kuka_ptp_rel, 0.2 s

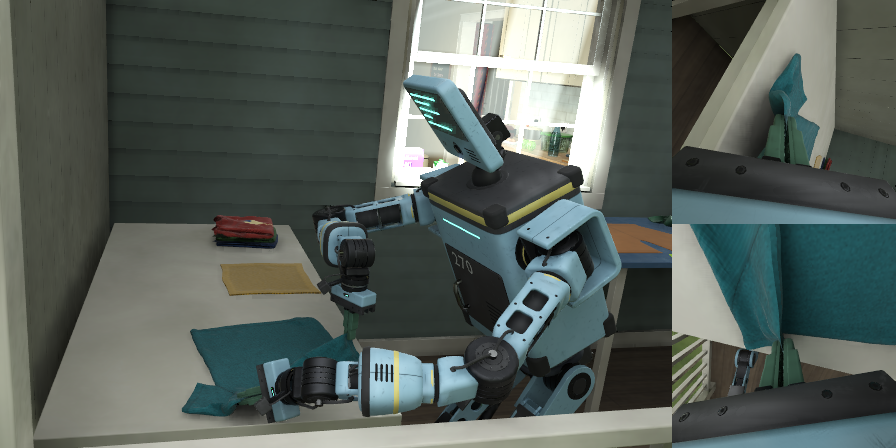R joints 99 22 -84 111 75 -94 65, 413 -41 864, 1 1 -100, 38 -92 0, 2. L joints 81 30 -59 61 103 -38 -155, 713 153 838, 51 -70 -51, 13 -52 84, 3. Torso joints 412. Base. Camera 969 1267 1514, -34 -90 -26, -94 34 8

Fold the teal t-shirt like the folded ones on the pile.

R: PTP_REL {A1 0.95, A2 -1.99, A3 0.68, A4 1.07, A5 0.17, A6 -1.39, A7 2.77}
R: GRIP(0.8)
L: PTP_REL {A1 0.05, A2 -0.07, A3 -0.05, A4 -0.05, A5 -0.06, A6 0.01, A7 0.07}
L: GRIP(2.4)
